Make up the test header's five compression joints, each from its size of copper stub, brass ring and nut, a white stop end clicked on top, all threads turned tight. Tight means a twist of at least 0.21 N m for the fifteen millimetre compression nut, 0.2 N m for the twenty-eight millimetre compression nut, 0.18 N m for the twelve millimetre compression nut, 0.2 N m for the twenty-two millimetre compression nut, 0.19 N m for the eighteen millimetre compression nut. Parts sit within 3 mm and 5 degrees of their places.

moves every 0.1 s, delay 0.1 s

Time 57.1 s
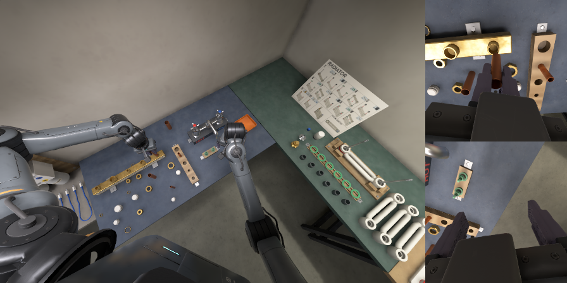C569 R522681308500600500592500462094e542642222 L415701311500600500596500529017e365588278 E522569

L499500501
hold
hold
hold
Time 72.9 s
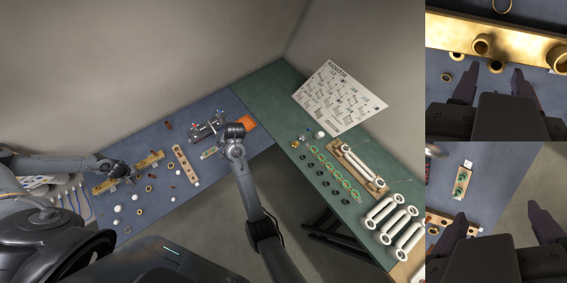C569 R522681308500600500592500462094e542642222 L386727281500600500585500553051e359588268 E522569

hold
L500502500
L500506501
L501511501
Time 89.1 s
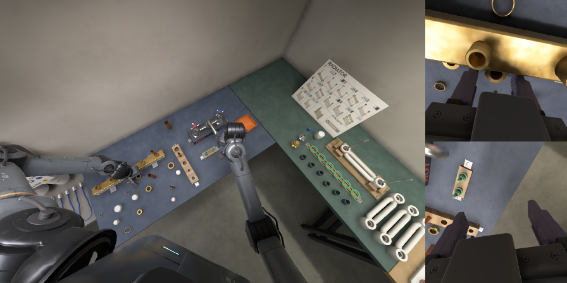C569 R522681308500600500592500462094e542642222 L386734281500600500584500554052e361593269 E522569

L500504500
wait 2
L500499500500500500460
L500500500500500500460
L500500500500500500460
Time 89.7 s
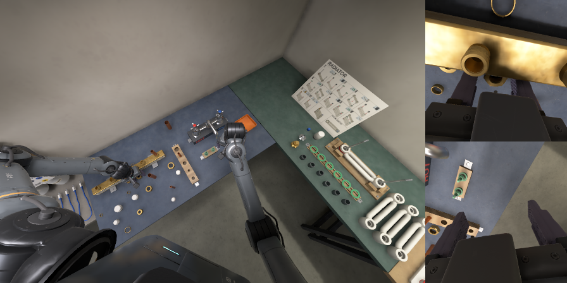C569 R522681308500600500592500462094e542642222 L386735281500600500584500554052e362595269 E522569

L500500500500500500460
L500500500500500500466
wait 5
L500500500500500500518
hold
hold
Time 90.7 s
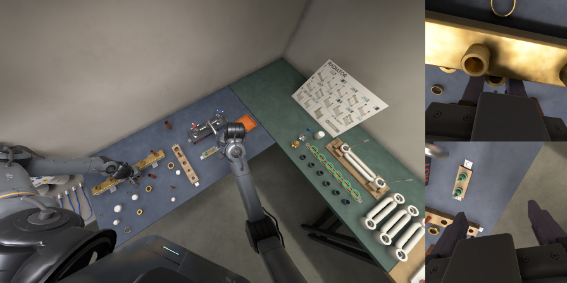C569 R522681308500600500592500462094e542642222 L386736281500600500584500554034e362595269 E522569

hold
hold
hold
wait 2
L500490500
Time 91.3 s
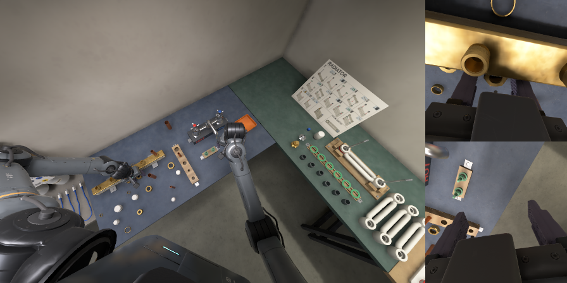C569 R522681308500600500592500462094e542642222 L386736281500600500584500554052e362595269 E522569

L500481500
L499480501
L500484500
L501491500
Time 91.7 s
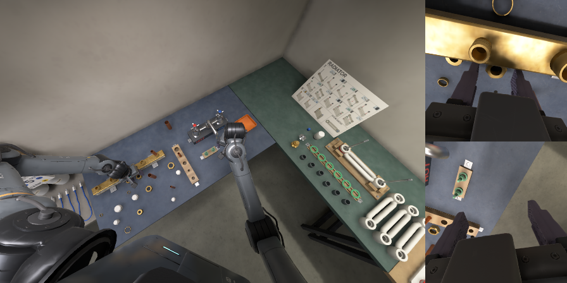C569 R522681308500600500592500462094e542642222 L386729281500600500584500554052e360590268 E522569

L500497500
hold
hold
L500505500
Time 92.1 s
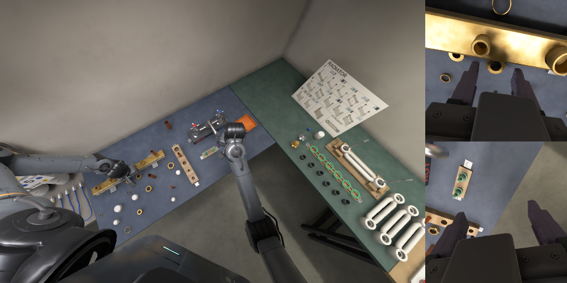C569 R522681308500600500592500462094e542642222 L386727281500600500584500554052e359587268 E522569

L500511500
L500515499
L500517500
L500514500
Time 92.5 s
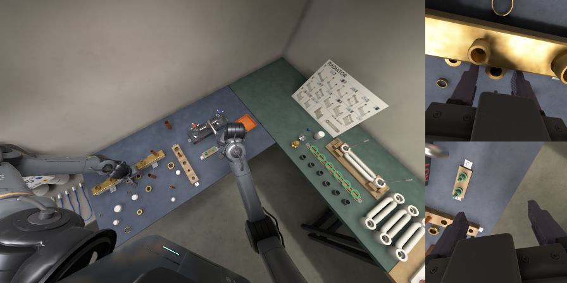C569 R522681308500600500592500462094e542642222 L386732281500600500584500554052e360591268 E522569

L500509499
L500505499
hold
hold
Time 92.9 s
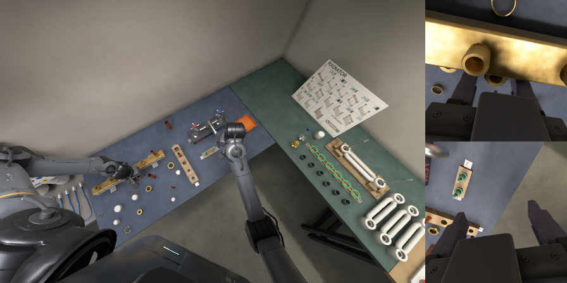C569 R522681308500600500592500462094e542642222 L386736281500600500584500554052e362595268 E522569

L500499501500500500460
L500499500500500500460
L500500500500500500460
hold
hold
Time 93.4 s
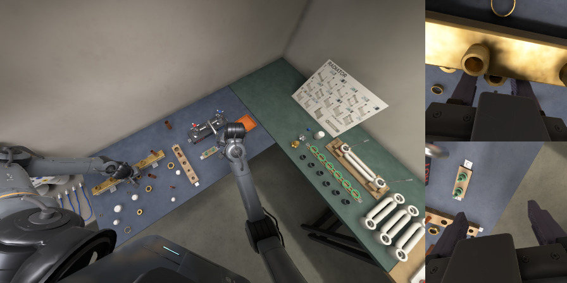C569 R522681308500600500592500462094e542642222 L386735281500600500584500554052e362595268 E522569

hold
L500500500500500500460
L500500500500500500465
hold
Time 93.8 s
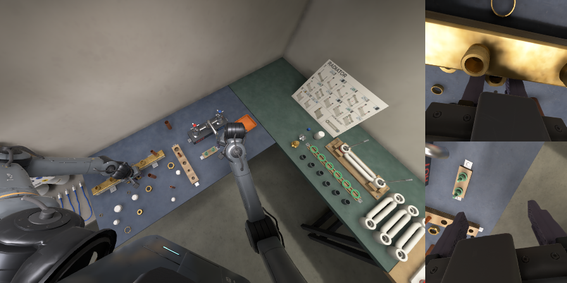C569 R522681308500600500592500462094e542642222 L386736281500600500584500554034e362595268 E522569

hold
hold
hold
L500500500500500500518
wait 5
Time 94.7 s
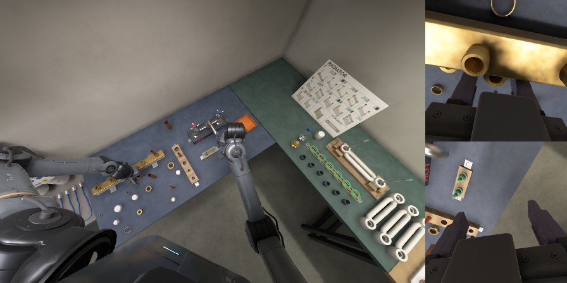C569 R522681308500600500592500462094e542642222 L386736281500600500584500554052e362595268 E522569

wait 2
L500490500
L500481500
L499480501
L500484500
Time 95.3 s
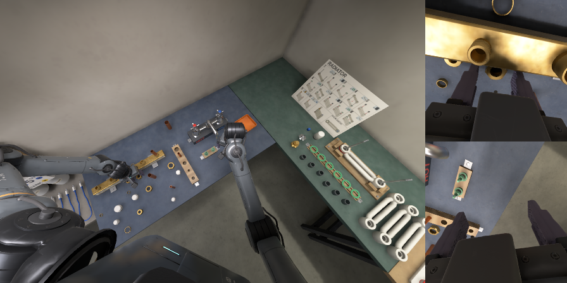C569 R522681308500600500592500462094e542642222 L386730281500600500584500554052e360591268 E522569

L501491500
hold
L500500500
hold
hold
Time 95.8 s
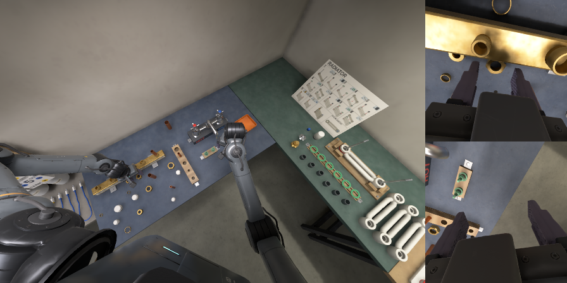C569 R522681308500600500592500462094e542642222 L386727281500600500584500554052e359588268 E522569

L500505500
L500510500
L500515499
L500517500
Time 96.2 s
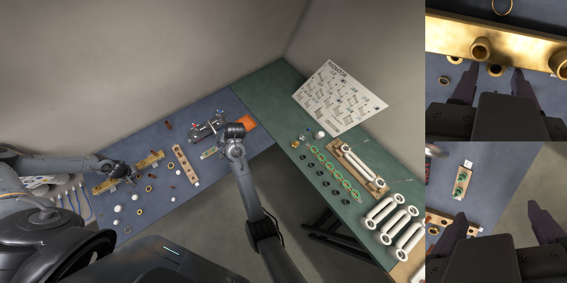C569 R522681308500600500592500462094e542642222 L386730281500600500584500554052e359589268 E522569

L500514500e507512505
L501509500
L500504501
hold
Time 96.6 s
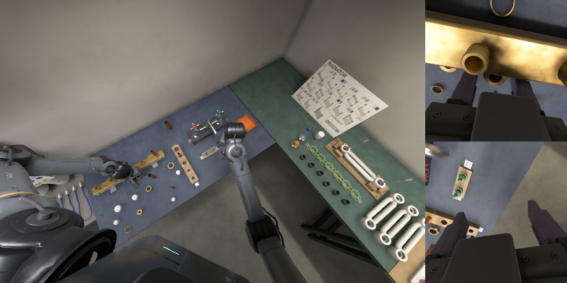C569 R522681308500600500592500462094e542642222 L386735281500600500584500554052e362594269 E522569

hold
L500500500500500500460
L500500500500500500460
L500500500500500500460
hold
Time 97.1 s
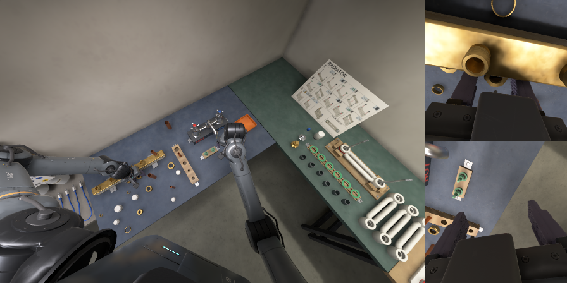C569 R522681308500600500592500462094e542642222 L386736281500600500584500554050e362595269 E522569

L500500500500500500460
L500500500500500500490
L500500500500500500490
L500500500500500500490
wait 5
L500500500500500500518
hold
hold
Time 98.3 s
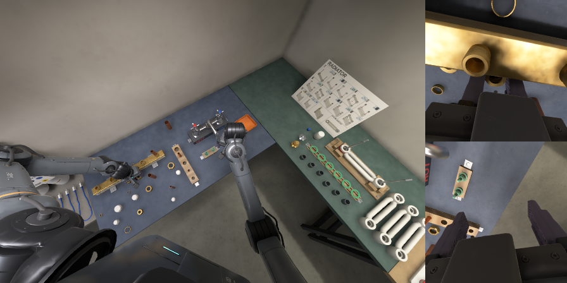C569 R522681308500600500592500462094e542642222 L386736281500600500584500554034e362595269 E522569

hold
hold
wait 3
L500490500
L500481500
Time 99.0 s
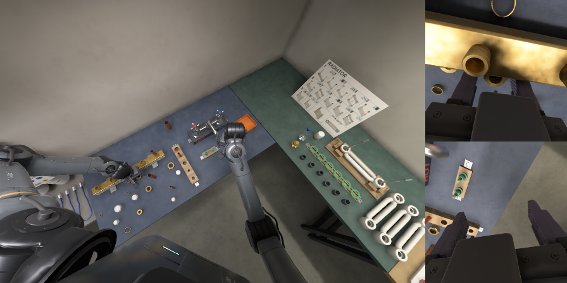C569 R522681308500600500592500462094e542642222 L386736281500600500584500554052e362595269 E522569

L499480501
L500484500
L501491500
hold
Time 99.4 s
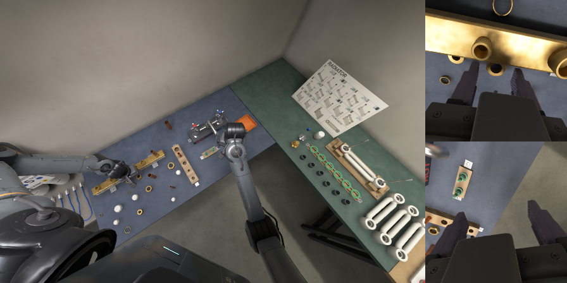C569 R522681308500600500592500462094e542642222 L386728281500600500584500554052e359588268 E522569

hold
hold
L500505500
L500510500
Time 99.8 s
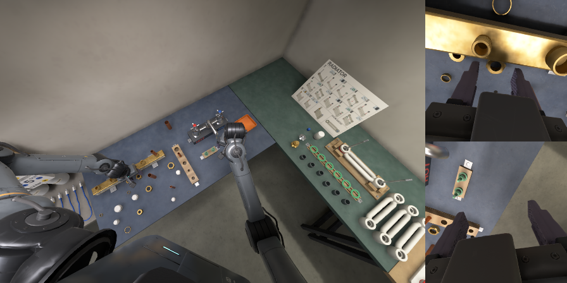C569 R522681308500600500592500462094e542642222 L386727282500600500584500554052e359587268 E522569

L500515499
L500518499
L500515499
L500509500
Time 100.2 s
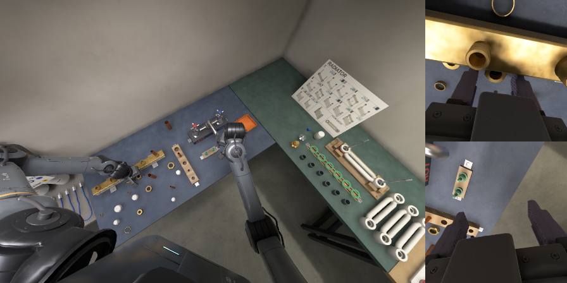C569 R522681308500600500592500462094e542642222 L386734281500600500584500554052e361593269 E522569

hold
hold
L500500500500500500460
L500500500500500500460
L500500500500500500460
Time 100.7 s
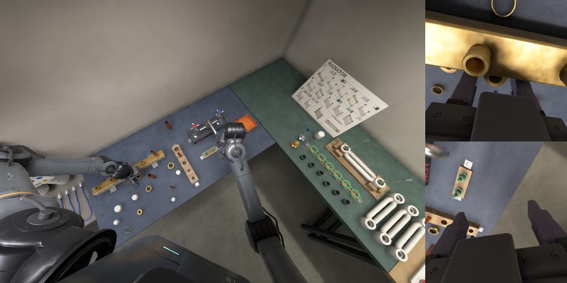C569 R522681308500600500592500462094e542642222 L386736281500600500584500554052e362595269 E522569

L500500500500500500460
L500500500500500500466
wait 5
L500500500500500500518
hold
hold
hold
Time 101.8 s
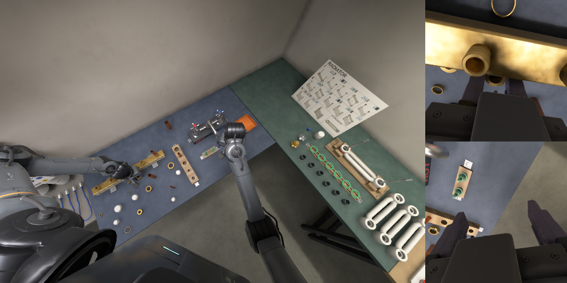C569 R522681308500600500592500462094e542642222 L386736281500600500584500554034e362595269 E522569

hold
hold
hold
hold
L500491500
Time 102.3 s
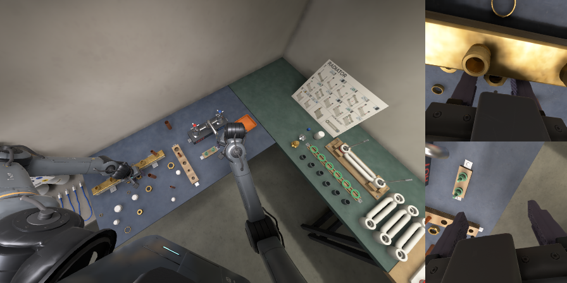C569 R522681308500600500592500462094e542642222 L386736281500600500584500554052e362595269 E522569

L500481500
L499480501
L499484500
L501491499
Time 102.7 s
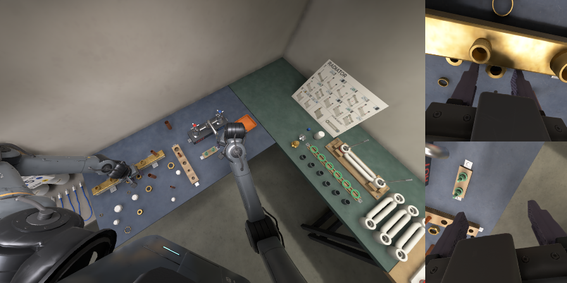C569 R522681308500600500592500462094e542642222 L386729281500600500584500554052e360590268 E522569

hold
hold
hold
L500500498500510500495
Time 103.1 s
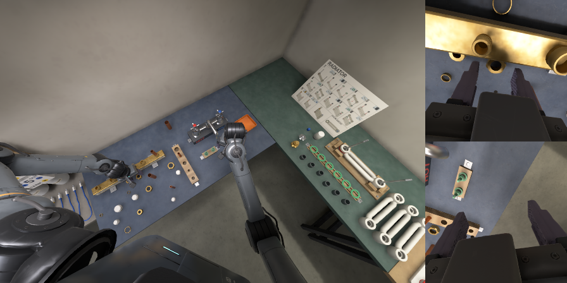C569 R522681308500600500592500462094e542642222 L386727281500600500584500554052e359587268 E522569

L501500496500519500500
L501500496500520500500
L501500496500517500500
L500500498500510500500
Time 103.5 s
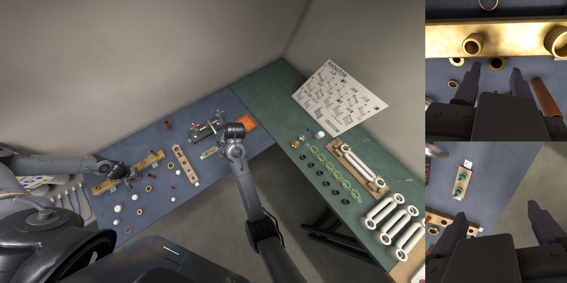C569 R522681308500600500592500462094e542642222 L386727280500600500595500531047e359587268 E522569

hold
hold
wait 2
L500505500
L500510500
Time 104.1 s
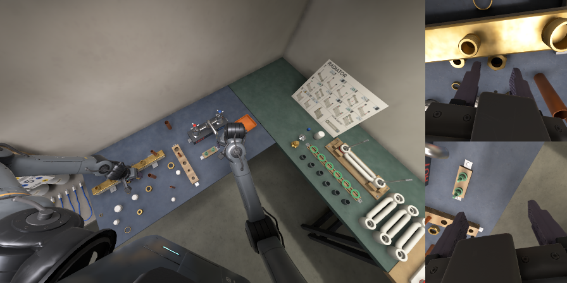C569 R522681308500600500592500462094e542642222 L386727279500600500597500526047e359587268 E522569

L500515499
L500518499
L500514500
L501509500
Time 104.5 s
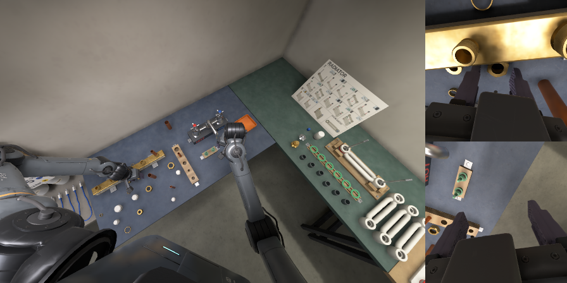C569 R522681308500600500592500462094e542642222 L386733279500600500597500526047e361593268 E522569

hold
L500501500
L499500500500500501460
L500500500500500501460
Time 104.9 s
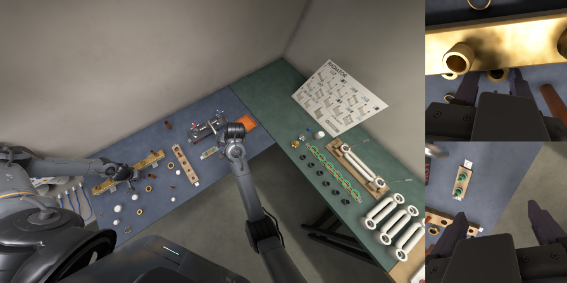C569 R522681308500600500592500462094e542642222 L386736279500600500597500526047e362595268 E522569

L501500500500500500460
hold
L499500501500500500461
hold
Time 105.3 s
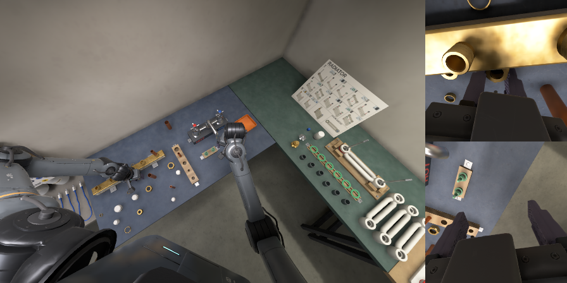C569 R522681308500600500592500462094e542642222 L386736279500600500597500526030e362595269 E522569

L500500500
hold
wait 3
L500491500
L500480500
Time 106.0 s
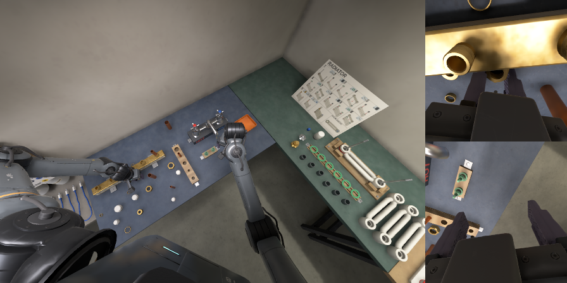C569 R522681308500600500592500462094e542642222 L386736279500600500597500526030e362595269 E522569

L500464502
L503451505500499500500
L510446513500498500500
L517448521500497500500
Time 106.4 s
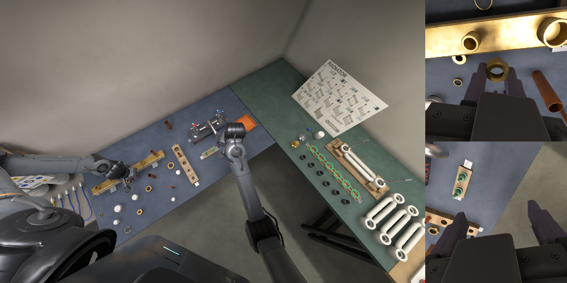C569 R522681308500600500592500462094e542642222 L387721280500600500596500526030e357582267 E522569

L525455530500495499500
L530463536499494499500
L535475542499494500500
L537487543500494500500
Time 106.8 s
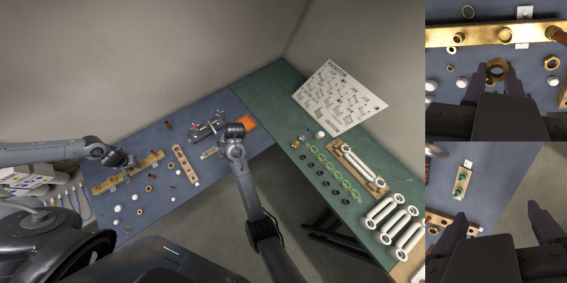C569 R522681308500600500592500462094e542642222 L397701292500600500594500533030e356573267 E522569

L533495539500494500500
L526500532500495501500e517522521
L518501522500497501500
L511501514501498500500
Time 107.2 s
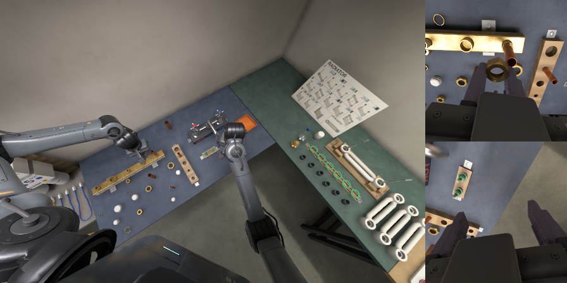C569 R522681308500600500592500462094e542642222 L411697309500600499591500541030e362584275 E522569

L504501505
hold
hold
hold
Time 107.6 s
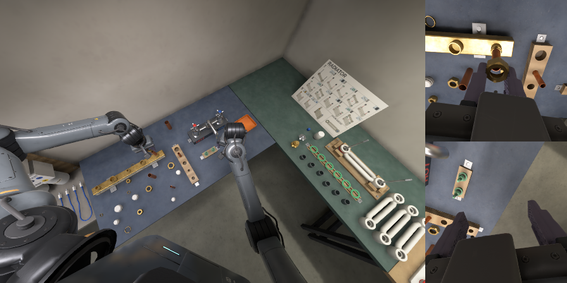C569 R522681308500600500592500462094e542642222 L414698312500600500590500543030e364586278 E522569

hold
L500502499
L501504497
L502504496
L502504496
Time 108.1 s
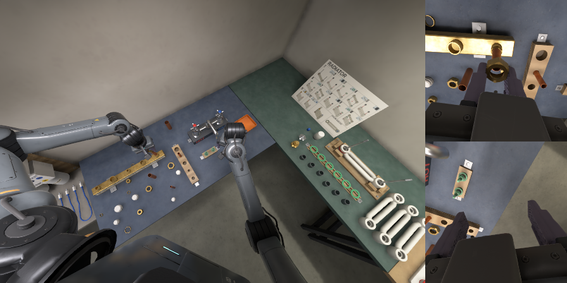C569 R522681308500600500592500462094e542642222 L414699312500600500590500543030e364586277 E522569

L501505498
L500505499
L500505500
L500505500
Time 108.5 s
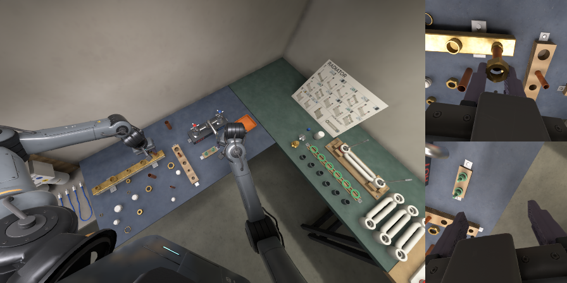C569 R522681308500600500592500462094e542642222 L415701311500600500590500543030e365587278 E522569

L500506500
L500506500
L500505500
L500504500
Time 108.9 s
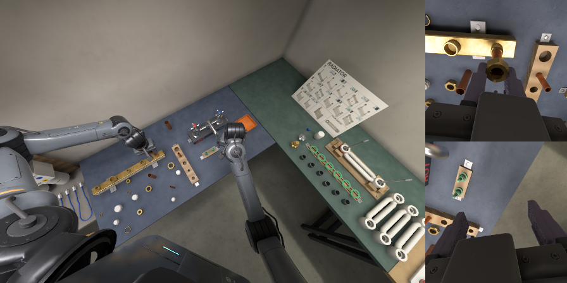C569 R522681308500600500592500462094e542642222 L415704311500600500591500543030e365589278 E522569

L500504500
L500504500
L500504500
L500504500
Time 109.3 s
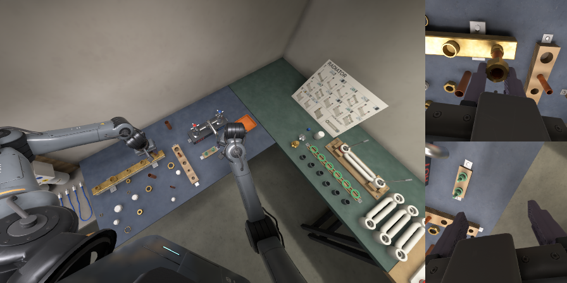C569 R522681308500600500592500462094e542642222 L415705311500600500590500543030e366590278 E522569

hold
hold
L500501501
L500507501
L500515500
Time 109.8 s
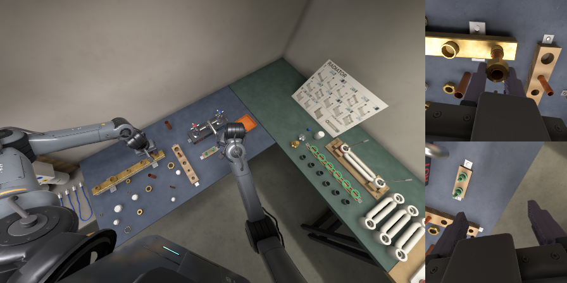C569 R522681308500600500592500462094e542642222 L415707311500600500590500543030e366590278 E522569

L500522499
L500525499
L500520500500500500500
L500513500
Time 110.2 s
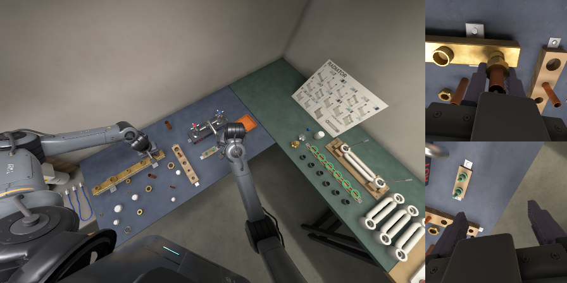C569 R522681308500600500592500462094e542642222 L415715311500600500590500543030e369596279 E522569

L500506500
L500502500
hold
hold
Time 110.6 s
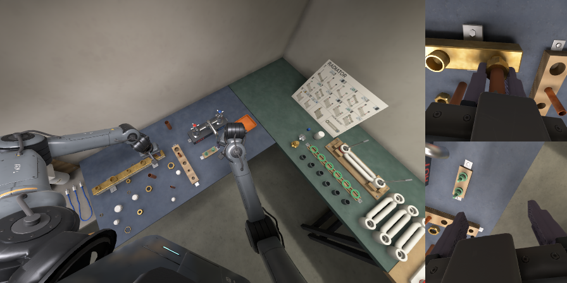C569 R522681308500600500592500462094e542642222 L415718311500600500591500543030e370598279 E522569

L499502500500517500500
L497502499500534500500
L497502500500546500500
L496502500500553500500e501495505
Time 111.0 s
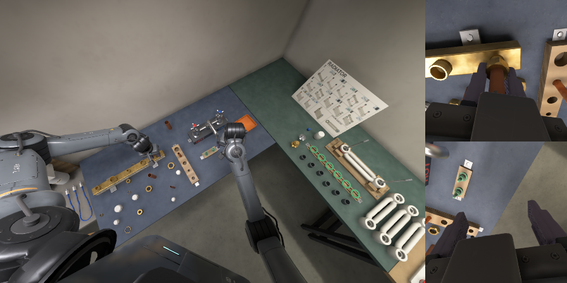C569 R522681308500600500592500462094e542642222 L414718311500600500598500519030e370597279 E522569

L496502501500556500500e502494506
L496502502500556500500
L497502503500556500500
L498502503500557500500
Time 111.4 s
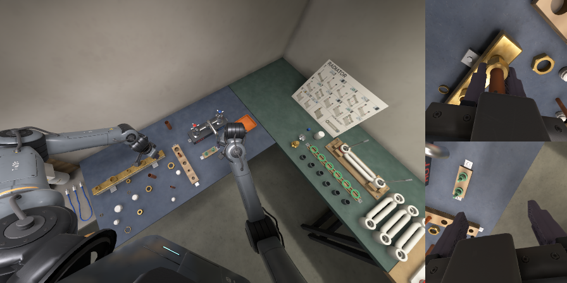C569 R522681308500600500592500462094e542642222 L413719311500600500581500442030e370595281 E522569

L498502504500557500500
L499502504500557500500
L500502504500557500500
L501502504500557500500e505497508
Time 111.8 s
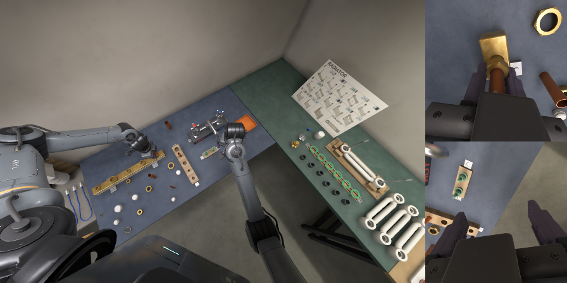C569 R522681308500600500592500462094e542642222 L412719313500600500509500400030e371594282 E522569

L502502503500556500500e506496509
L502502503500556500500
L503502502500557500500
L503502502500557500500
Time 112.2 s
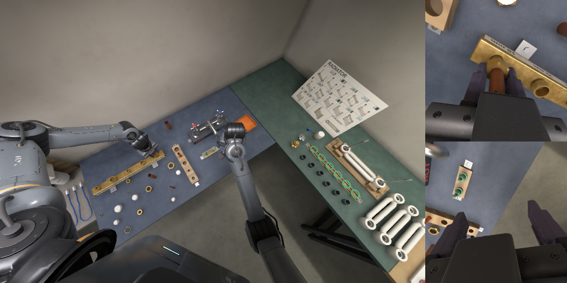C569 R522681308500600500592500462094e542642222 L412719314500600500431500427030e373592285 E522569

L504502501500557500500
L504502500500557500500
L504502499500557500500
L504502498500556500500e506496508
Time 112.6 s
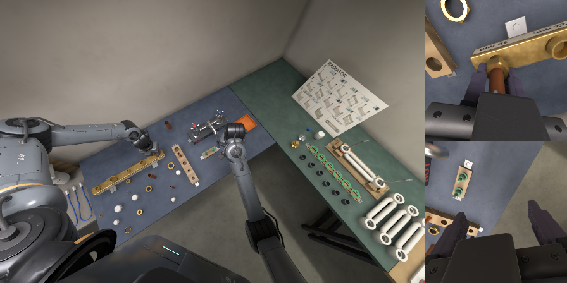C569 R522681308500600500592500462094e542642222 L414719315500600500400500504030e375592288 E522569

L503502497500556500500e506495508
L503502497500557500500
L502502496500557500500
L501502496500555500500
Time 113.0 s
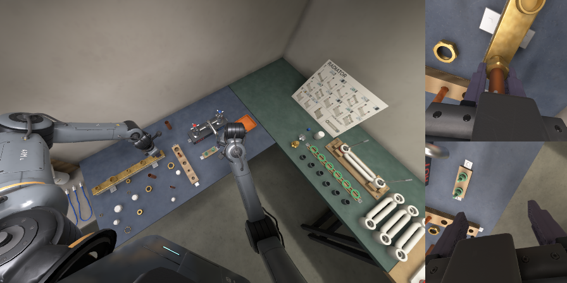C569 R522681308500600500592500462094e542642222 L415719314500600500437500578030e377590290 E522569

L500502496500547500500
L500502497500537500500
L500502498500521500500
hold
